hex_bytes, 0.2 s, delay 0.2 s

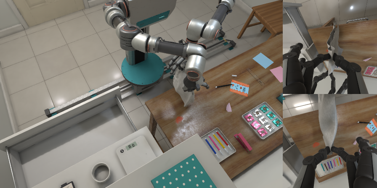R 271 887 528, 18 98 12, 92 -21 32, 0, tips 0 -6 145, 23 77 145, 0 10 146, -23 78 145. L 236 885 658, -13 93 -34, 95 22 23, 0, tips 0 11 143, 23 -78 145, 0 -4 141, -23 -77 145. Base. Camera 1857, 1 87 49, 100 -1 0

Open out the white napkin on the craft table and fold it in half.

8B97697D682C81F98DFFF8007B38538007D181580086688D8007CE8148988157B07BD804986FFF800800800800800800800800800800800800800800800
